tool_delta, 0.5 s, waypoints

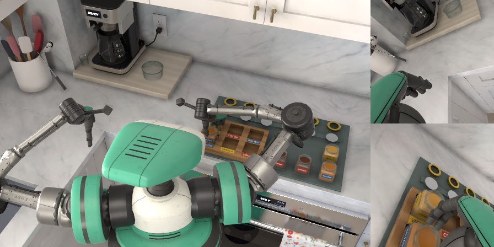R 80 1168 1153, -1 100 0, 50 1 86, 43, tips 15 18 124, 24 76 126, 6 76 125, -10 43 56, -22 42 51. L -349 1037 1019, 0 100 0, 11 0 -99, 96, tips 15 12 123, 21 -106 124, 4 -106 125, -13 -107 122, -28 -104 102. Base. Camera 1258, -1 70 71, 100 2 0

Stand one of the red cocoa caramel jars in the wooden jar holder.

R455504455500500500514t500493500i500506500m500507500r500498505l501498505 L500500500 B500500500
